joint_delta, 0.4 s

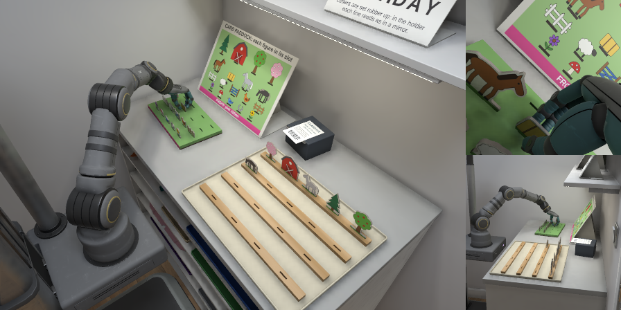R joints -43 41 8 72 -50 53 80, 511 365 37, 7 -2 -100, 99 -12 7, 15, tips 13 26 105, 17 53 106, 3 53 105. Torso joints 455. Base. Camera 37 -617 769, 43 59 -68, 80 -59 -1

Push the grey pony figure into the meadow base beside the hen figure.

R507478512471521538458501i500500500m500500500 B500500500
